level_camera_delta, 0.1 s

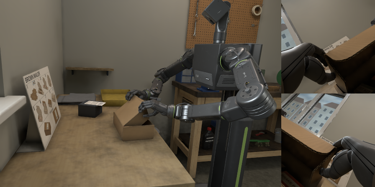R -35 293 1107, -54 56 -62, -46 -82 -34, 34, tips 10 17 104, 17 63 106, 4 64 106, -10 63 103, -23 65 92. L 27 287 913, -80 56 20, 57 82 -2, 24, tips 10 -22 104, 18 -59 105, 3 -58 105, -10 -54 103, -23 -56 92. Base. Camera 1221, 1 21 98, 100 -5 0

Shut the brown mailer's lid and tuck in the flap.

R502502500499500502505t503496500i500501500m500501500r500502499l500502500 L517463496503498483513t503507500i500496500m500496500r500492500l500491500 B500500500
